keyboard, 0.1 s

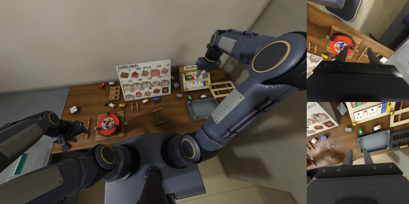R 297 473 459, 0 100 0, 100 0 -1, 31. L -377 558 112, 0 100 0, -85 0 -53, 60. Base. Camera 1589, 0 87 50, 100 0 0

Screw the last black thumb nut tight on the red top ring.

esc
